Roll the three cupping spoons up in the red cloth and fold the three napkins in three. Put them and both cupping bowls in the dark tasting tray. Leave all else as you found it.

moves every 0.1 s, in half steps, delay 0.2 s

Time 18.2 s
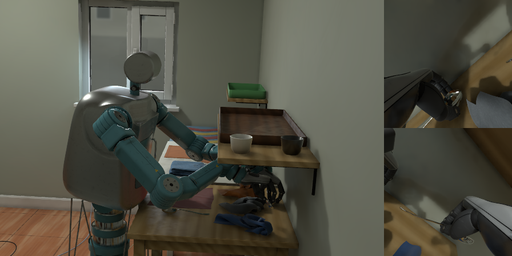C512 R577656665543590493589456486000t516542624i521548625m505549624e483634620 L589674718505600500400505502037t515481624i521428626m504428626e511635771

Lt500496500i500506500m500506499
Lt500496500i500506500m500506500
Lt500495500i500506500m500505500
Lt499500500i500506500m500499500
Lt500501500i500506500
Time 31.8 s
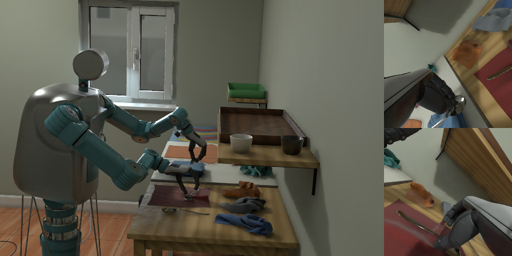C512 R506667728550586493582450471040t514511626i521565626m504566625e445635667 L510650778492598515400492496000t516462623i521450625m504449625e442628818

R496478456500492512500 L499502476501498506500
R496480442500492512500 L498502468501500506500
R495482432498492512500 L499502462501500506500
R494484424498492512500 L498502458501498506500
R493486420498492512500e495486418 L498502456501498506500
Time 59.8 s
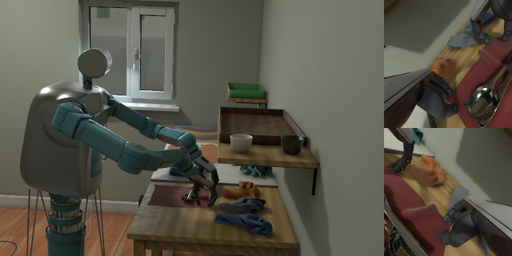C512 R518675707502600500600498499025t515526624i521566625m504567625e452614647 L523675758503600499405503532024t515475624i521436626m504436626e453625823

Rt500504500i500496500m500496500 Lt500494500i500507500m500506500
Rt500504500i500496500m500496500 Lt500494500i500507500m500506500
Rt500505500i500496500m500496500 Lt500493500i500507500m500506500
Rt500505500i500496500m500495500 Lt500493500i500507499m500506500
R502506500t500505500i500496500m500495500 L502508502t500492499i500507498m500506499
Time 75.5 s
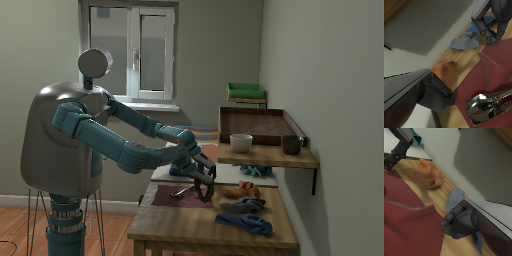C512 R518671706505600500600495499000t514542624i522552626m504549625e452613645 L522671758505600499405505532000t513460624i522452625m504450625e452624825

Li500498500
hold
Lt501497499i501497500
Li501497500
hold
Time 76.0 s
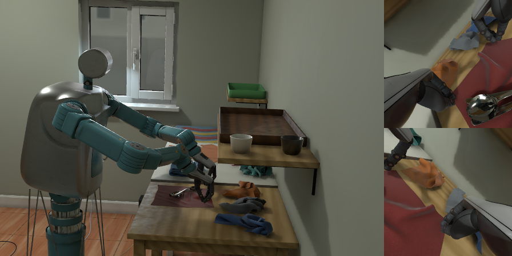C512 R518671706505600500600495499000t514542624i522552626m504549625e452613645 L522671758505600499405505532000t513459624i522452625m504450625e452624825

hold
hold
Lt501496499
Li500498500
hold
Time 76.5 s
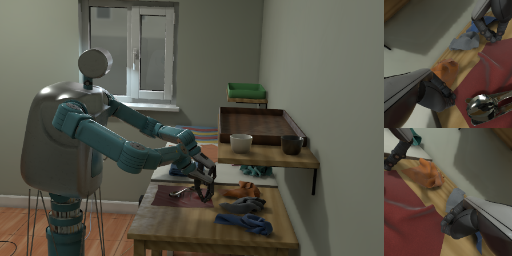C512 R518671706505600500600495499000t514542624i522552626m504549625e452613645 L522671758505600499405505532000t513460624i522452625m504450625e452624825

Lt501497499i500497500
hold
hold
hold
hold
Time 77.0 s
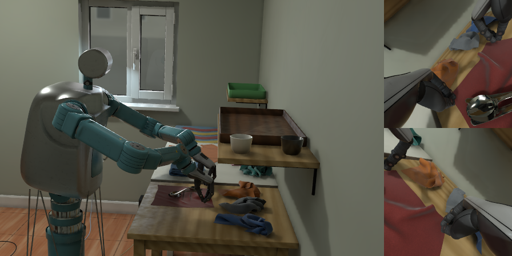C512 R518671706505600500600495499000t514542624i522552626m504549625e452613645 L522671758505600499405505532000t513460624i522452625m504450625e452624825

hold
hold
hold
hold
hold
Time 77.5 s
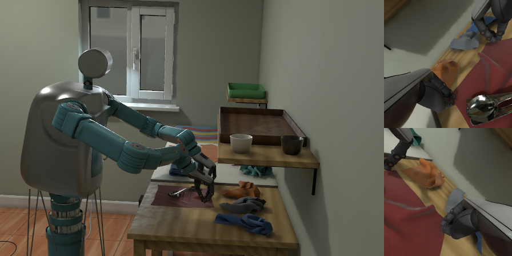C512 R518671706505600500600495499000t514542624i522552626m504549625e452613645 L522671758505600499405505532000t513460624i522452625m504450625e452624825

hold
hold
hold
hold
hold
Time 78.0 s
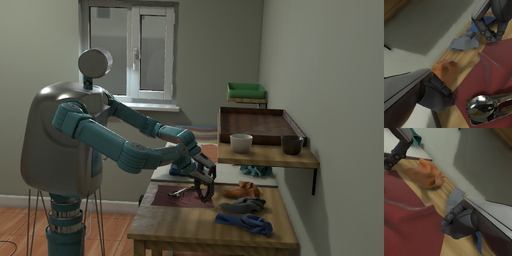C512 R518671706505600500600495499000t514542624i522552626m504549625e452613645 L522671758505600499405505532000t513460624i522452625m504450625e452624825

hold
Li501497500
Li501497500
Li501497500
hold
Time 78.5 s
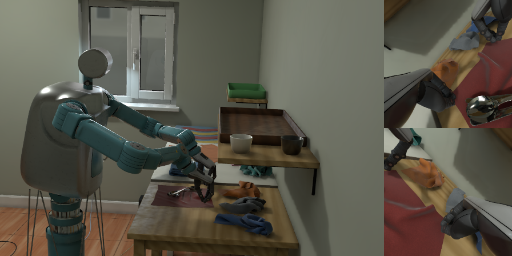C512 R518671706505600500600495499000t514542624i522552626m504549625e452613645 L522671758505600499405505532000t513460624i522452625m504450625e452624825

hold
Li500497500
Li500497500
hold
hold
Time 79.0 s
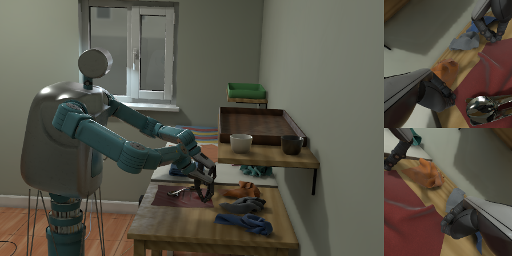C512 R518671706505600500600495499000t514542624i522552626m504549625e452613645 L522671758505600499405505532000t513460624i522452625m504450625e452624825

hold
Li501497500
Li501497500
Li501497500
hold
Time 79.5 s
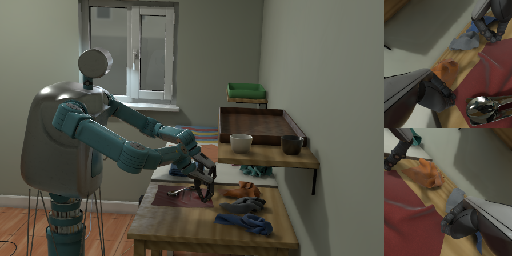C512 R518671706505600500600495499000t514542624i522552626m504549625e452613645 L522671758505600499405505532000t513460624i522452625m504450625e452624825

Li500497500
Li500497500
hold
hold
hold
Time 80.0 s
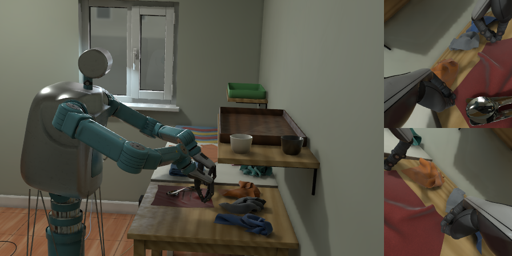C512 R518671706505600500600495499000t514542624i522552626m504549625e452613645 L522671758505600499405505532000t513460624i522452625m504450625e452624825

Li501497500
Li501497500
Li501497500
hold
Li500497500
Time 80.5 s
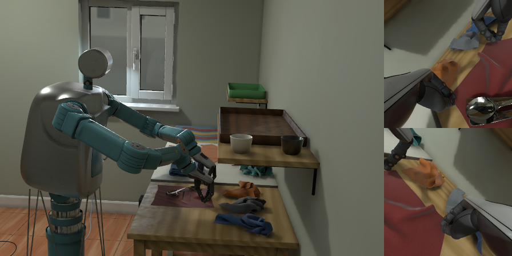C512 R518671706505600500600495499000t514542624i522552626m504549625e452613645 L522671758505600499405505532000t513460624i522452625m504450625e452624825

Li500497500
hold
Li501497500
Li501497500
Li501497500
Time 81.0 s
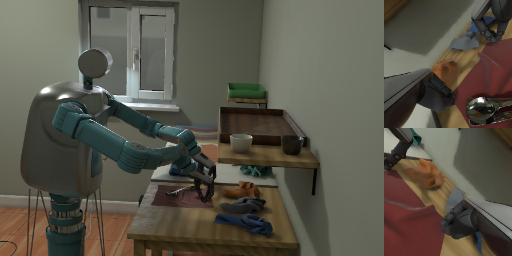C512 R518671706505600500600495499000t514542624i522552626m504549625e452613645 L522671758505600499405505532000t513460624i522452625m504450625e452624825

Li500497500
Li500497500
hold
hold
hold
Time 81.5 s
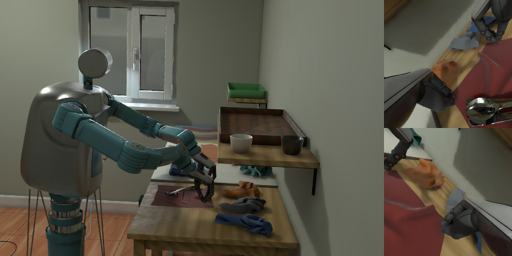C512 R518671706505600500600495499000t514542624i522552626m504549625e452613645 L522671758505600499405505532000t513459624i522452625m504450625e452624825

hold
Li501497500
Li501497500
Li501497500
hold
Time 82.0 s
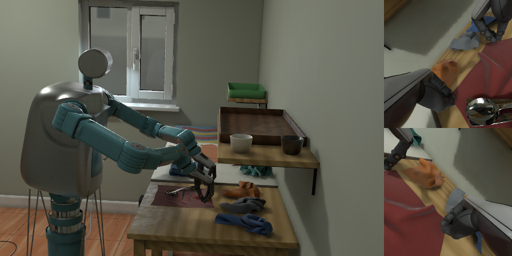C512 R518671706505600500600495499000t514542624i522552626m504549625e452613645 L522671758505600499405505532000t513459624i522452625m504450625e452624825

Li500497500
Li500497500
hold
Li501497500
Li501497500
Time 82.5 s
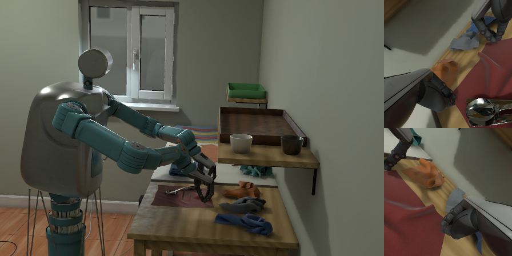C512 R518671706505600500600495499000t514542624i522552626m504549625e452613645 L522671758505600499405505532000t513459624i522452625m504450625e452624825

Li501497500
Li500497500
Li500497500
hold
Li501497500
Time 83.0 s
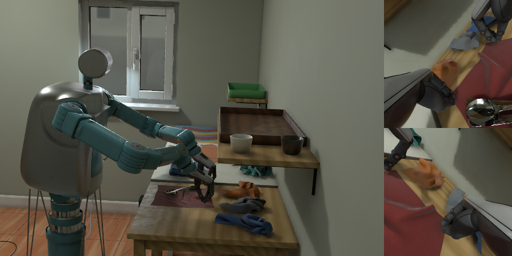C512 R518671706505600500600495499000t514542624i522552626m504549625e452613645 L522671758505600499405505532000t513459624i522452625m504450625e452624825

Li501497500
Li501497500
Li500497500
Li500497500
R500498498t500503499i500498499 L498498500
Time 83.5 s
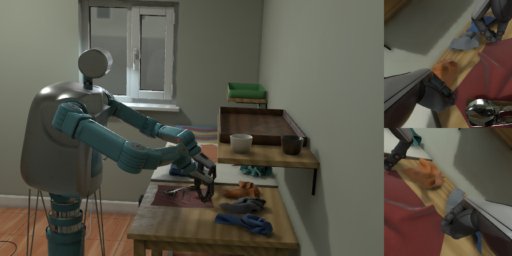C512 R518671706505600500600495499000t514542624i522552626m504549625e452613645 L522671758505600499405505532000t513459624i522452625m504450625e452624825

R499486490500496500500t500495501i500505501m500507501 L492484503500506500500t501504500i502488503m500494501
R495472480500492500500t500482501i502518502m499521502 L486470504500514500500t501518501i502479503m500487501
R492462473500488502500t500473500i501522501m500524501 L478462505500522502500t500526500i503469502m500477500
R491462467500486502500i500520499m501515499 L472466502503526504500t500522500i500477499m501483499
R491468463498486502500i499512499m501511499 L468480500503528504500t500512499i498487497m500486499
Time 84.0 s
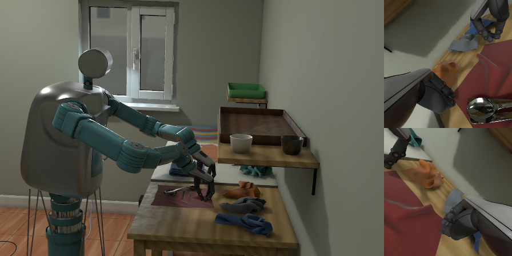C512 R517668704505600500600495502006t514536624i522558627m503558626e451611642 L521668759505600499407505536006t514465624i523444627m504444626e452623827

R489474463498486502500i499506499 L467494496500528502500t501504500m500493500
R487478463500484502500m500504500e480474460 L465500493500528502500i499499499
R487480461500484502500t501500501 L464500489500528502500t501499500
R486482459500484502500t501501501i499499500 L461500481500528502500
R485486462501486504500 L460502477502526502500
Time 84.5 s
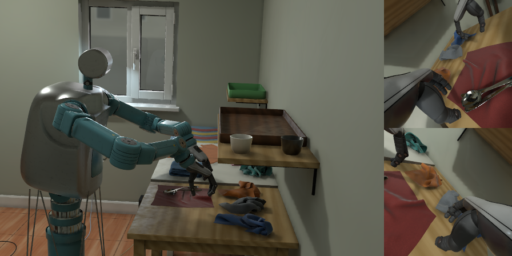C512 R514660695503600500599497515048t514515624i522578626m504578626e446605631 L512663758503600499418503558049t514486624i522421626m504423625e451620833

R484488460501486504500 L458502474502528502500i500501500
R484490460498484502500 L457500470500528502500i499501500
R485492462498486502500 L459502467500526502500e507494493
R485494466500488502500 L461502467500524502500
R488498471500490502500 L470500474500518502500
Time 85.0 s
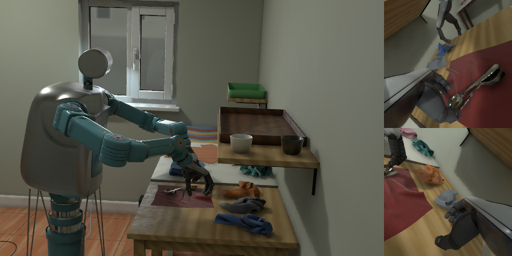C512 R510657685501600500596499529047t515516625i521578626m504578625e439601622 L502663752502600500435501576048t514485624i522422626m504423625e450619834

R491500481500492500500 L479502481500512502500
R495500491 L488500489500506502500
hold
hold
hold
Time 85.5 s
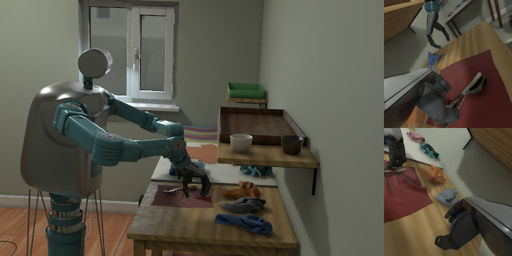C512 R508656678501600500593499537047t515516625i521578626m504578625e434599617 L495664746500600500447500585048t514485624i521422626m504423625e451619832

L497506494500498500500
L492512489500494500500
L488518486500490500500
L490520487500490500500
L493524493500492500500
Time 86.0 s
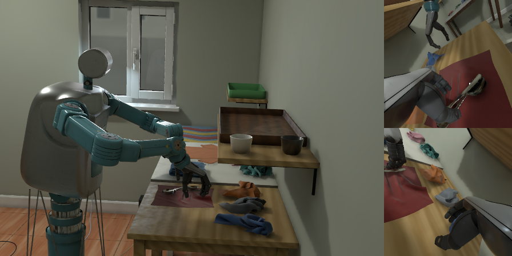C512 R507656678501600500593499537047t515516625i521578626m504578625e434599617 L494665745500600500446500584048t514485624i521422626m504423625e451620831

L495526497
L498526498500498500500
L500524498
L500522500
L498518500
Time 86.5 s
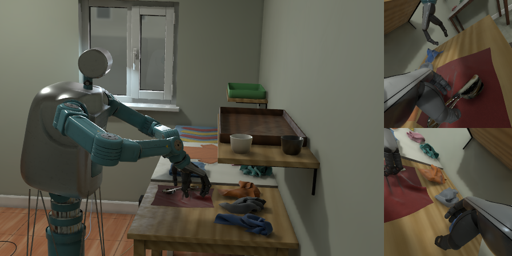C512 R507656678501600500593499537047t515516625i521578626m504578625e434599617 L492671743500600500441500581048t514485624i521422626m504423625e450624830

L500510500
hold
hold
hold
Lt501495501i500506500m500505500
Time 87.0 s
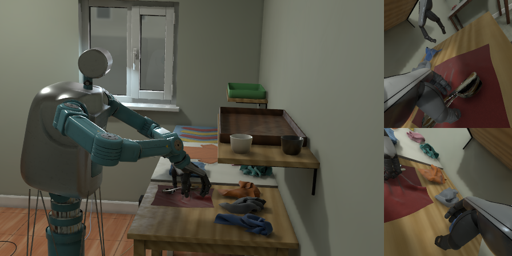C512 R507656678501600500593499537047t515516625i521578626m504578625e434599617 L492675743500600500441500581048t514485624i521422626m504423625e449626829

hold
Lt500495500i500506500m500505500
Lt500495500i500506500m500505500
Lt500495500i500506500m500505500
Lt500495500i500506500m500505500
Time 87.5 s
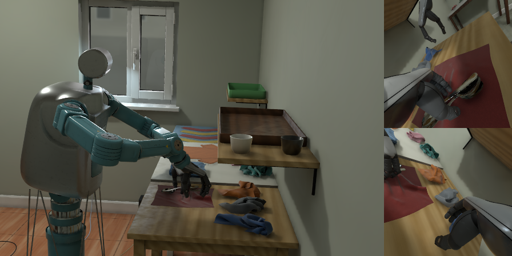C512 R507656678501600500593499537047t515516625i521578626m504578625e434599617 L492675743500600500441500581038t515480625i521428626m504428625e449626829

Lt500495500i500506500m500505500
Lt500495500i500506500m500505500
Lt500494500i500507500m500505500
Lt500494500i500507500m500505500
Lt500494500m500505500
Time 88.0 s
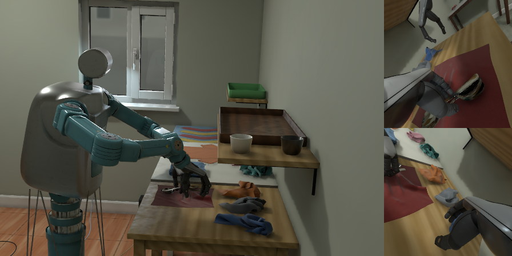C512 R507656678501600500593499537047t515516625i521578626m504578625e434599617 L492675743500600500441500581022t515473625i521438626m504435625e449626829

Lt500494500m500506500
Li500502499m500502499
Lt500494498i500506498m500502499
Lt500497500i500499500m500501500
Lt500497499m500502500
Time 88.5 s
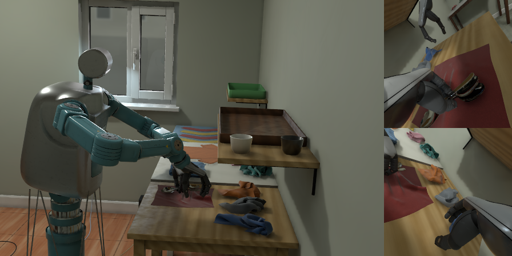C512 R507656678501600500593499537047t515516625i521578626m504578625e434599617 L492675743500600500441500581007t515465625i521445626m504443625e449626829

Lt500497499i500501500m500501500
Lt500494498i500505499m500502499
Lt500496499i500504499
Lm500501499
Lt500499500i500501500
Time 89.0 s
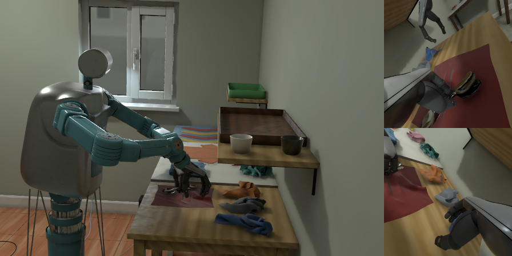C512 R507656678501600500593499537047t515516625i521578626m504578625e434599617 L492675743500600500441500581003t515462624i521446625m504443626e449626829

hold
L500498500t500499500i500501500
L500492500500498500500t500499500m500501500
L500486500
L500484498500498498500
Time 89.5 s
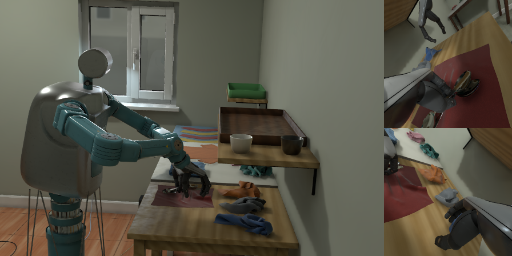C512 R508656678501600500593499537047t515516625i521578626m504578625e434599617 L492675743500600500441500581001t515462624i521447625m504443625e449626829

L498484498500496498500
L497486496500488500500
L499492494500482500500
L497498490500480500500
L496498488500480500500
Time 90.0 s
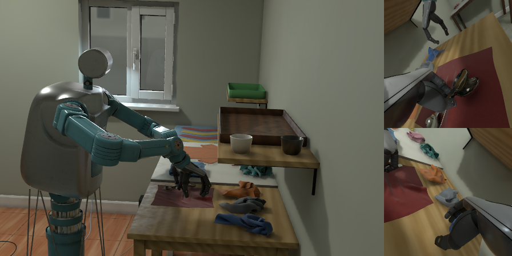C512 R508656678501600500593499537047t515516625i521578626m504578625e434599617 L492671743501600500437501578002t515462625i521447625m504443625e449625829

L496498488500478500500
L496498488500478500500
L496498486500480500500
L496500486500480500500
L496500484500480500500
